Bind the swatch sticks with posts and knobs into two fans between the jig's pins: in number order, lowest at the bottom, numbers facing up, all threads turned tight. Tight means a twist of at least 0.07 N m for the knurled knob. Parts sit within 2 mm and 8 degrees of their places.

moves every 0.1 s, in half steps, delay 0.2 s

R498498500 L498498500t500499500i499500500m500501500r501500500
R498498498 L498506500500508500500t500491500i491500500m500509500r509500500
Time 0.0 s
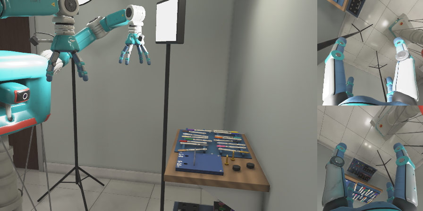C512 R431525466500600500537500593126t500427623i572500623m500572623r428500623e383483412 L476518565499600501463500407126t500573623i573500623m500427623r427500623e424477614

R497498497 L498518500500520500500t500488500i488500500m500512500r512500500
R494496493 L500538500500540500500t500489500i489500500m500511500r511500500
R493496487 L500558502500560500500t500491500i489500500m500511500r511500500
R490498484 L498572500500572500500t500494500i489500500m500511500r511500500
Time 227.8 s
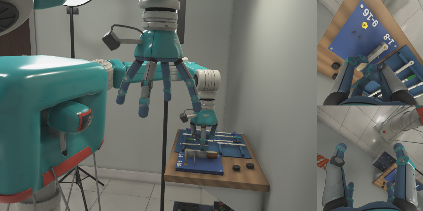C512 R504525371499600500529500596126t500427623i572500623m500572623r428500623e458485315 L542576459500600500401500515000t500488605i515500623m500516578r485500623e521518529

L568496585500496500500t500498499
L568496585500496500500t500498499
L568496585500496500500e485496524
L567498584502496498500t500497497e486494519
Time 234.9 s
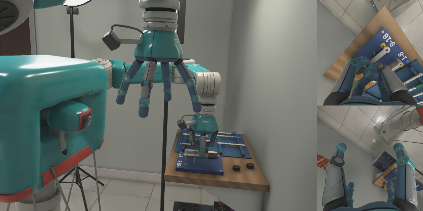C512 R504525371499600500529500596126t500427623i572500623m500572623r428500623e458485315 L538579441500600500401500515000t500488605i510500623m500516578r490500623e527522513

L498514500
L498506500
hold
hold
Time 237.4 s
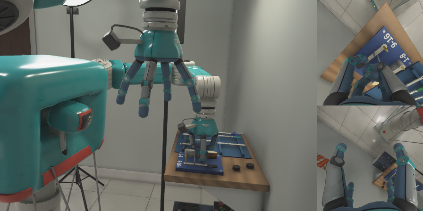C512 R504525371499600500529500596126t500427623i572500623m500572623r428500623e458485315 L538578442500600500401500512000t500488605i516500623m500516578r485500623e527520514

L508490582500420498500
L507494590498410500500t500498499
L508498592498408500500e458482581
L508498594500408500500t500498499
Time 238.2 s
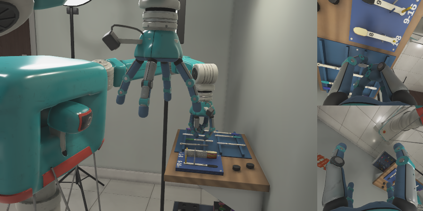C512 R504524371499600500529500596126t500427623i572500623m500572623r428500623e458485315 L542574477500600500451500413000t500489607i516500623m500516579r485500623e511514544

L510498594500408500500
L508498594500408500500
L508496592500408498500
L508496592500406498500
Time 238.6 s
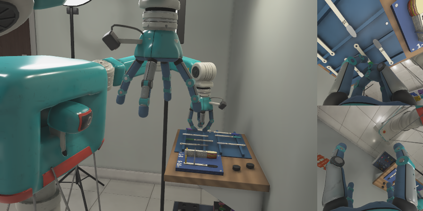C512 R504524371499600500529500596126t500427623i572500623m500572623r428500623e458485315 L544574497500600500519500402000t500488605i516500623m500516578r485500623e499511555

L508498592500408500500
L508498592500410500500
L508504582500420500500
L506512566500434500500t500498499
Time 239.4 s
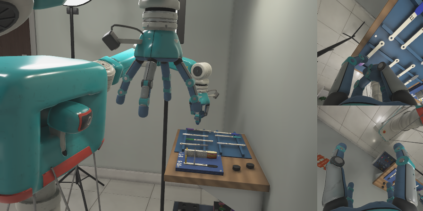C512 R504525371499600500529500596126t500427623i572500623m500572623r428500623e458485315 L548577529500600500596500473000t500488606i516500623m500516578r485500623e486508563

Lt500497497
Lt500497496
L500498500
hold
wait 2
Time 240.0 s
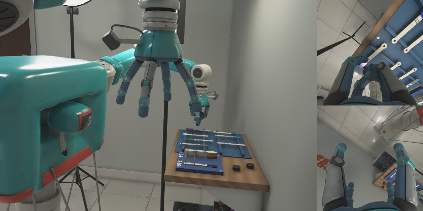C512 R504525371499600500529500596126t500427623i572500623m500572623r428500623e458485315 L548578529500600500597500474000t500488605i516500623m500516578r485500623e486508563

L498504500
L500514498
L500524498t500498499
L500526500e507498496
L500522502e507498496
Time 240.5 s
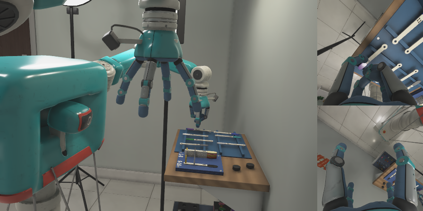C512 R504525371499600500529500596126t500427623i572500623m500572623r428500623e458485315 L548581529500600500597500474000t500488605i516500623m500516578r485500623e487509563

L500512500500498498500t500498499e502502500
Lt500498499
L498498500500500500500
Lt500497497
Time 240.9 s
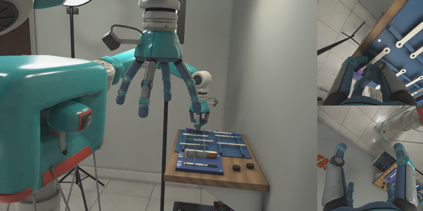C512 R504525371499600500529500596126t500427623i572500623m500572623r428500623e458485315 L548585529500600500597500475000t500489607i516500623m500516579r485500623e488509563

Lt500497496
Li494500500r505500500
hold
Lt500497497i495500500
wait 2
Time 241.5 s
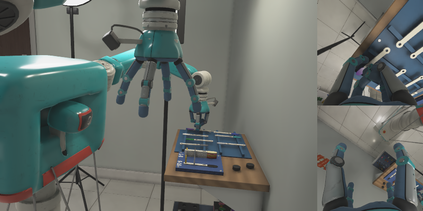C512 R504524371499600500529500596126t500427623i572500623m500572623r428500623e458485315 L548585529500600500597500475000t500488605i512500624m500516578r488500623e488509563

Li498500499r503500500
Lt500498498i497500498r504500499
Lt500498499i496500498r505500499
Li496500498r505500498
Lt500498499i496500498r505500497
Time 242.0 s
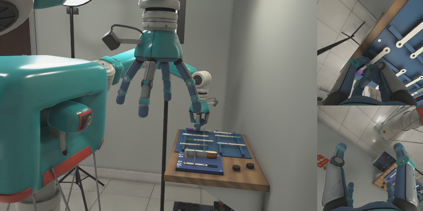C512 R504525371499600500529500596126t500427623i572500623m500572623r428500623e458485315 L548585529500600500597500475000t500488605i511500623m500516578r490500624e488509563

Lt500498499i495500497r505500496
hold
hold
L498488500
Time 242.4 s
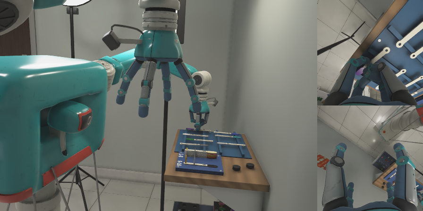C512 R504525371499600500529500596126t500427623i572500623m500572623r428500623e458485315 L548585529500600500597500475000t500489607i510500623m500516579r490500623e488509563

L498476500
L498460500
L498450498500502500500
L497450486500514500500
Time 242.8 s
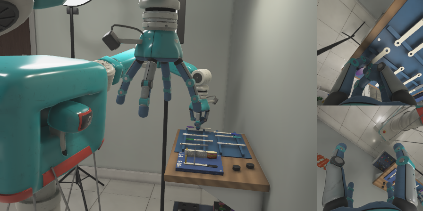C512 R504525371499600500529500596126t500427623i572500623m500572623r428500623e458485315 L548580529500600500597500475000t500489607i510500623m500516579r490500622e487508563

L495460468500532500500
L493476442500558500500
L491490420500578500500
L491496410500588500500
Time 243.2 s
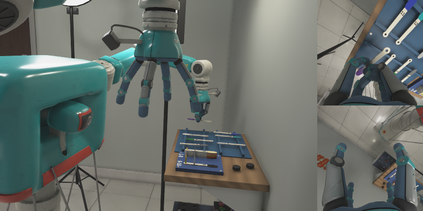C512 R504524371499600500529500596126t500427623i572500623m500572623r428500623e458485315 L547572522500600500588500452000t500488607i510500623m500516578r490500622e488507562

L490496408500592500500
L488496408500594500500
L488498406500594500500e553512462
L490498406500592500500e556512455
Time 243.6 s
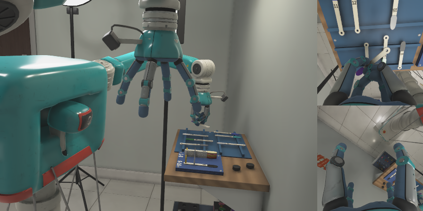C512 R504525371499600500529500596126t500427623i572500623m500572623r428500623e458485315 L545572502500600500538500407000t500488607i510500623m500516578r490500622e497510556

L490498406500592500500e555512451
L488498406500594500500
L488498408500594500500
L488496408500592500500
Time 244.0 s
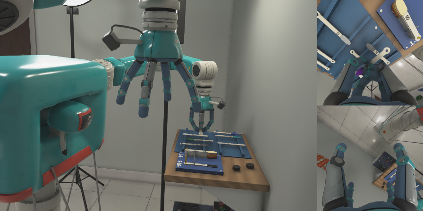C512 R504525371499600500529500596126t500427623i572500623m500572623r428500623e458485315 L543572482500600500469500405000t500489607i510500623m500516579r490500622e509513546

L488496408500592500500
L490498408500594498500
L490498408500594498500e540510422
L488496408500592500500e536504421
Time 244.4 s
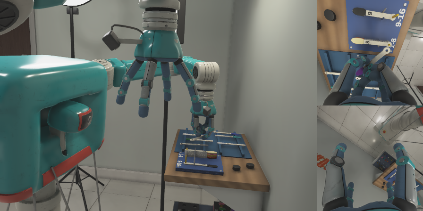C512 R504525371499600500529500596126t500427623i572500623m500572623r428500623e458485315 L541572462500600500415500447000t500488607i510500623m500516578r490500622e520517531

L488496415500586500500
L490498435500566500500
L495498456500546500500
L495496479500524500500
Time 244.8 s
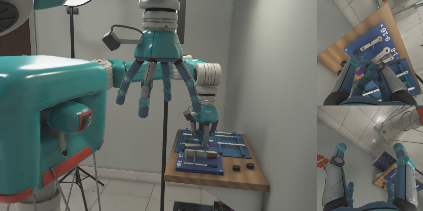C512 R504525371499600500529500596126t500427623i572500623m500572623r428500623e458485315 L539572444500600500400500505000t500488607i510500623m500516578r490500622e526518516

hold
hold
hold
hold
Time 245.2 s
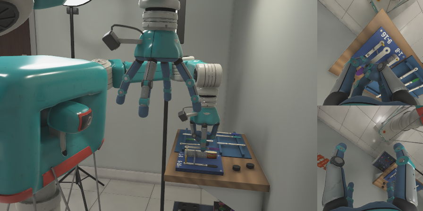C512 R504524371499600500529500596126t500427623i572500623m500572623r428500623e458485315 L538572441500600500401500516000t500489607i510500623m500516579r490500622e527518513

L498504500
L498510500
L496518501
L496524501
L496524501
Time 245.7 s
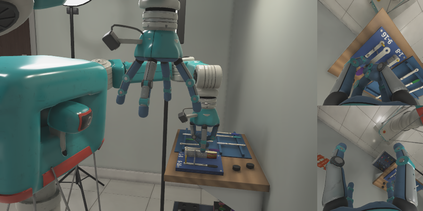C512 R504525371499600500529500596126t500427623i572500623m500572623r428500623e458485315 L538574441500600500401500516000t500488607i510500623m500516579r490500622e527520513

L498520500
L500520500
L500524500
L498520500
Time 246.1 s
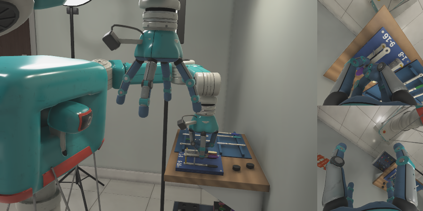C512 R504525371499600500529500596126t500427623i572500623m500572623r428500623e458485315 L538579441500600500401500516000t500488607i510500623m500516578r490500622e527522513

L498514500
hold
L498500500
hold
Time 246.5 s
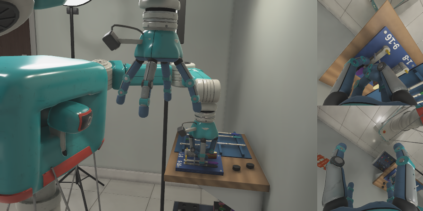C512 R504525371499600500529500596126t500427623i572500623m500572623r428500623e458485315 L538584441500600500401500516000t500488607i510500623m500516578r490500622e527525513

hold
hold
Lt500497496i508500500r492500500
Li509500499r491500499
Li509500499r491500499
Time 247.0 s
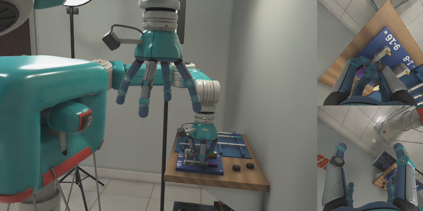C512 R504525371499600500529500596126t500427623i572500623m500572623r428500623e458485315 L538584441500600500401500516000t500489607i510500623m500516579r490500622e527525513

Li505500500r495500500
Li499500501r500500501
Lr503500502
Lt500498499i496500501
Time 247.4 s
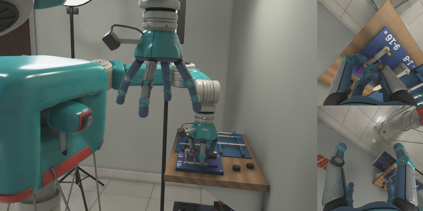C512 R504525371499600500529500596126t500427623i572500623m500572623r428500623e458485315 L538584441500600500401500516000t500488605i519500622m500516578r482500622e527525513

hold
Lt500498499
Lt500498499
Lt500498499
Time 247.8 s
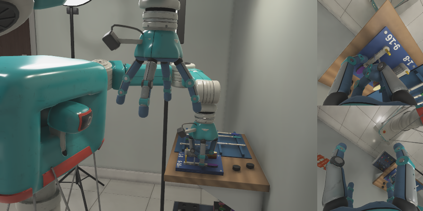C512 R504525371499600500529500596126t500427623i572500623m500572623r428500623e458485315 L538584441500600500401500516000t500488606i515500623m500516578r485500623e527525513

hold
L498494500t500497497
L498486500t500497496
L498474502
L502458508t500497496
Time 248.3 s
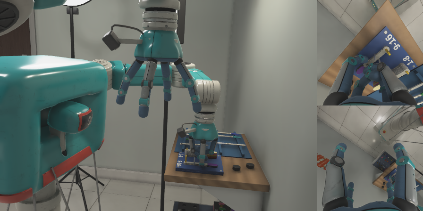C512 R504525371499600500529500596126t500427623i572500623m500572623r428500623e458485315 L538583441500600500401500516000t500489607i515500623m500516579r485500623e527524513

L508450519
L521460549
L535478576500502500500
L546490596t500498498
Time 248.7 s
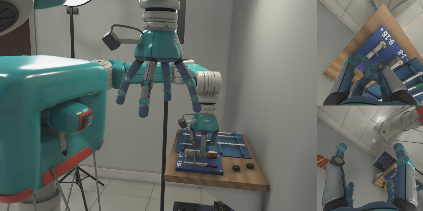C512 R504525371499600500529500596126t500427623i572500623m500572623r428500623e458485315 L539575444500600500401500516000t500488605i515500623m500516578r485500623e526520517

L550496606500502500500t500498499
L552496607
L552498607500502500500t500498499e466488559
L550498606500504500500t500498499
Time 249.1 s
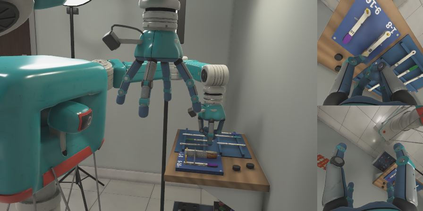C512 R504525371499600500529500596126t500427623i572500623m500572623r428500623e458485315 L550574465500600500401500517000t500488605i515500623m500516578r485500623e519519533

L550496606t500498499
L550498608
L550496608502502500500t500497497
L550496606502504500500t500497496
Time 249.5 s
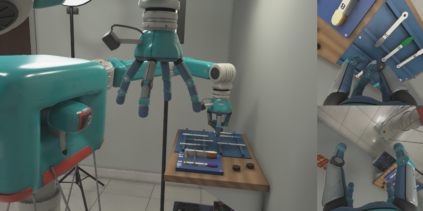C512 R504525371499600500529500596126t500427623i572500623m500572623r428500623e458485315 L561574488500600500402500519000t500489607i515500623m500516579r485500623e512517543

L549498604
L545504595500502498500
L536510580500502498500
L521516549
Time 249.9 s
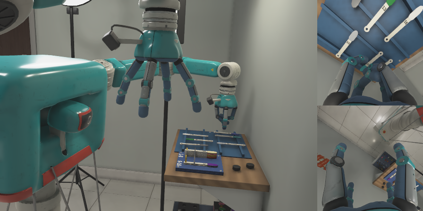C512 R504525371499600500529500596126t500427623i572500623m500572623r428500623e458485315 L573574511500600500402500521000t500488605i515500623m500516578r485500623e510518547

L509518521
L503510505
hold
Lt500498499
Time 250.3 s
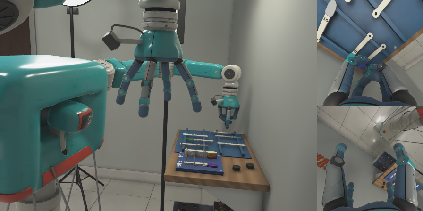C512 R504525371499600500529500596126t500427623i572500623m500572623r428500623e458485315 L577578520500600500402500521000t500488605i515500623m500516578r485500623e510519547

hold
Lt500498499
Lt500498499
L498496500
Lt500497497
L498498500t500497496
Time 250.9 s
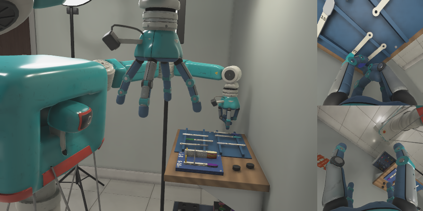C512 R504525371499600500529500596126t500427623i572500623m500572623r428500623e458485315 L577578520500600500402500521000t500489607i515500623m500516579r485500623e510520547

L498504500
L500512500500502500500
L500522498
L500528498
L498522500
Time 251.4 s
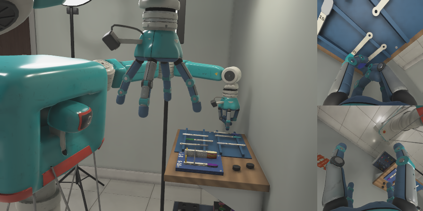C512 R504525371499600500529500596126t500427623i572500623m500572623r428500623e458485315 L577580520500600500402500522000t500488605i515500623m500516578r485500623e510521547

L498512500
L498504500
Lt500498499
hold
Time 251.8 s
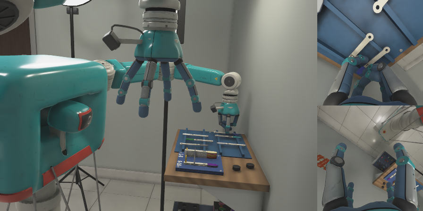C512 R504525371499600500529500596126t500427623i572500623m500572623r428500623e458485315 L577585520500600500402500522000t500488605i515500623m500516578r485500623e510522547

Lt500498499
Lt500498499i495500500r505500500
hold
Lt500497497
Lt500497496
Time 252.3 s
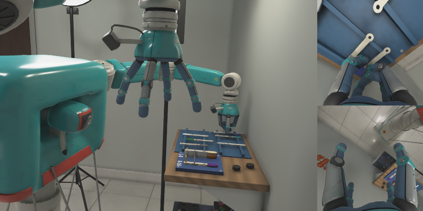C512 R504525371499600500529500596126t500427623i572500623m500572623r428500623e458485315 L577585520500600500402500522000t500489607i512500623m500516579r487500624e510522547

hold
Li498500500r503500499
Li497500499r504500498
Lr505500498
Li496500498r505500497
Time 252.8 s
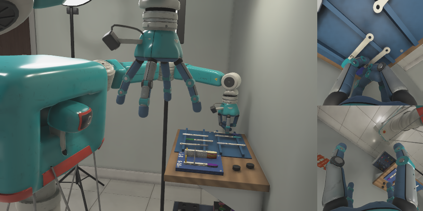C512 R504525371499600500529500596126t500427623i572500623m500572623r428500623e458485315 L577585520500600500402500522000t500488605i511500624m500516578r489500624e510522547

Lr505500497
Li495500497
Lt500498499i494500497
hold
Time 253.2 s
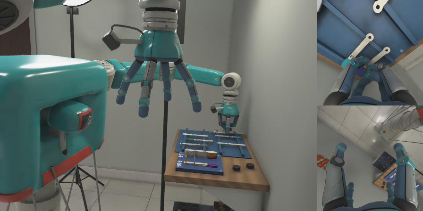C512 R504525371499600500529500596126t500427623i572500623m500572623r428500623e458485315 L577585520500600500402500522000t500488605i511500624m500516578r490500623e510522547

L498496500
L498486500
L498474500
L498458500
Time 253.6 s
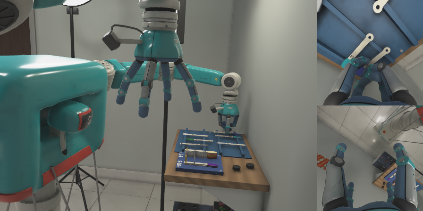C512 R504525371499600500529500596126t500427623i572500623m500572623r428500623e458485315 L577584520500600500402500522000t500488606i510500623m500516578r490500623e510522547

L497450497
L489450480
L479460460e498476498
L465476432500498500500
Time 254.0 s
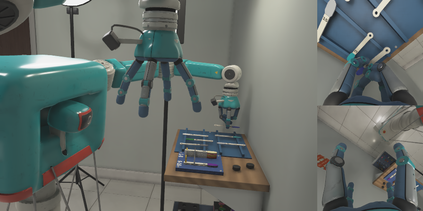C512 R504525371499600500529500596126t500427623i572500623m500572623r428500623e458485315 L576575518500600500403500522000t500488606i510500623m500516579r490500623e510519547

L453490408
L448498395500498500500
L448498393500496500500
L446496393
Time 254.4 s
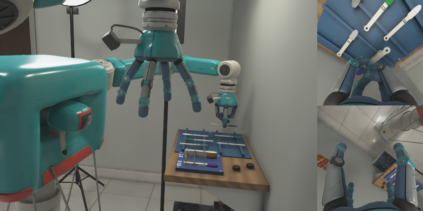C512 R504525371499600500529500596126t500427623i572500623m500572623r428500623e458485315 L567572500501600500402500521000t500488606i510500623m500516578r490500623e511516545

L446496395
L446498393500498500500
L446498393498496500500
L446498393498496500500e534502441
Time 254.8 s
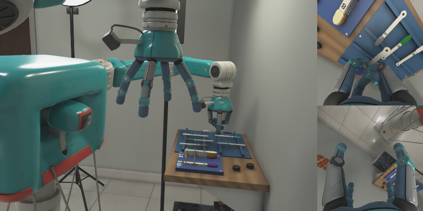C512 R504525371499600500529500596126t500427623i572500623m500572623r428500623e458485315 L556572477501600501402501519000t500488606i510500623m500516578r490500623e516517537

L446498395e535498433
L446498395500498500500
L450498400500496502500
L461496423
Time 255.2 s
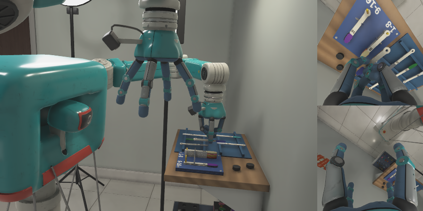C512 R504525371499600500529501596126t500427623i572500623m500572623r428500623e458485315 L544572454500600500401500517000t500489606i510500623m500516579r490500623e524518523

L473496451
L487498476
hold
hold
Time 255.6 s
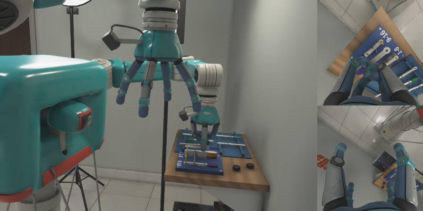C512 R504524371499600500529500596126t500427623i572500623m500572623r428500623e458485315 L538572442500600501401500516000t500488606i510500623m500516578r490500623e527518513

L498496500
L498496500
L498496500500500498500
hold
hold
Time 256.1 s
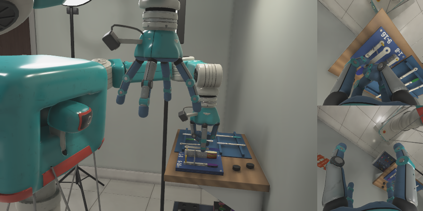C512 R504525371499600500529500596126t500427623i572500623m500572623r428500623e458485315 L538572441500600500401500516000t500488606i510500623m500516578r490500623e527518513

L498504500
L498510500
L496518501500498500500
L496524499
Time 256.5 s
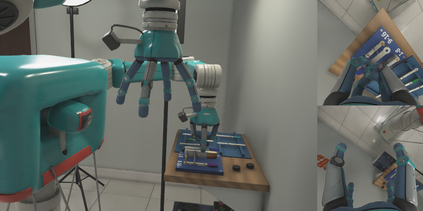C512 R504525371499600500529500596126t500427623i572500623m500572623r428500623e458485315 L538573441500600500401500516000t500489606i510500623m500516579r490500623e527519513

L496524499
L498520500
L498522500
L498524500
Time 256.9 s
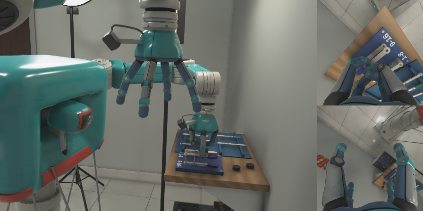C512 R504525371499600500529500596126t500427623i572500623m500572623r428500623e458485315 L538579441500600500401500515000t500488606i510500623m500516578r490500623e527522513

L500520500
L500512500
L498506500
hold
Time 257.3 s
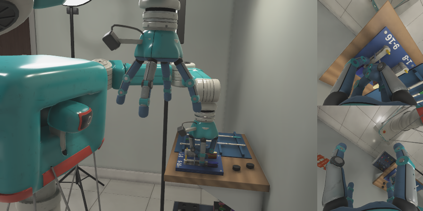C512 R504525371499600500529500596126t500427623i572500623m500572623r428500623e458485315 L538584441500600500401500515000t500488606i510500623m500516578r490500623e527524513

hold
hold
hold
Lt500498499i506500500r492500500
